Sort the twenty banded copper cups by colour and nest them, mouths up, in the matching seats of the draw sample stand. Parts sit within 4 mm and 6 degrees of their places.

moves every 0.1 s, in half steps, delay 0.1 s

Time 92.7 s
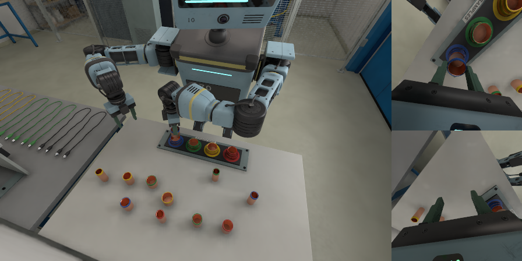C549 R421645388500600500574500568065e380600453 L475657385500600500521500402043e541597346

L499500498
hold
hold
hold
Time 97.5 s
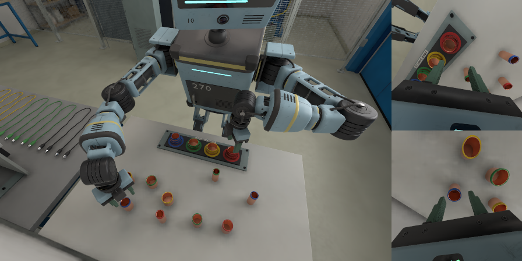C549 R435661306501600501574498567054e425606383 L541646354500600500521500402058e614592340

L598496454
L600500453
L598500454498500501500
L590500459
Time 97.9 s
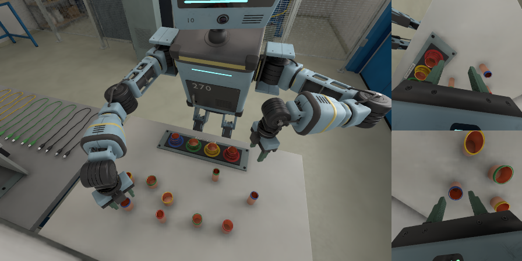C549 R435662305501600500574499568054e428606382 L560645345500600500521500402058e637594354

L575500467
L553500475499500498500
L531500485
L514500493
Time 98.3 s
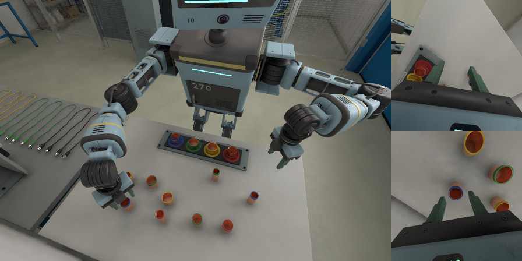C549 R435662305501600500574499568054e428606382 L578645337500600500521500402058e649596366

hold
hold
hold
R498506501
R496514501
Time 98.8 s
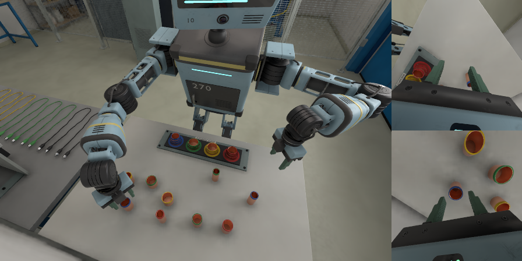C549 R435662305501600500574499567054e428606382 L579645337500600500521500402058e650596367

R496522501
R498526501
R500522500
R500516500
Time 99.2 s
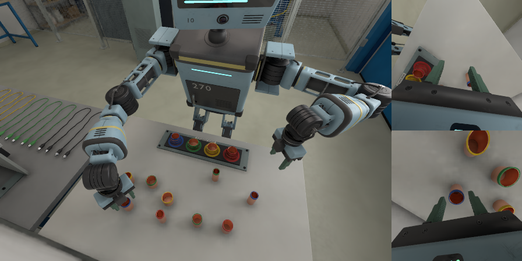C549 R434667305501600500574499567054e428608382 L579645337500600500521500402058e649596367

hold
hold
R500500500501500502471
hold
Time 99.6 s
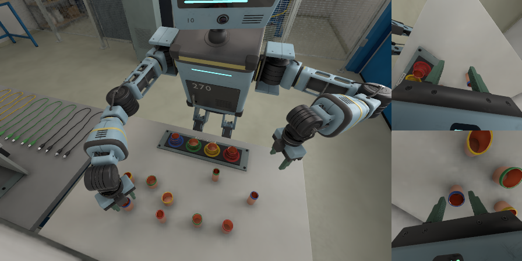C549 R434668305501600500574499567053e429609382 L579645337500600500521500402058e649596367

R500500500500500500500
hold
hold
hold
